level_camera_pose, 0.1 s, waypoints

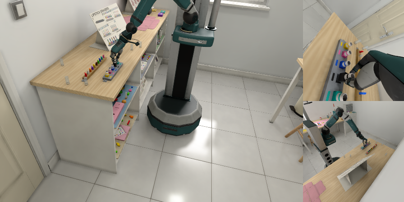R -208 658 1275, -23 96 17, -63 -2 -77, 4, tips 16 33 125, 16 61 126, 7 44 66. Base. Camera 1526, 4 62 79, 100 -6 0
R448664569477596517437498423004t500500500i500500500m500500500 B500500500

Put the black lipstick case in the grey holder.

R448666569477596517436498423000t499505498i501494498
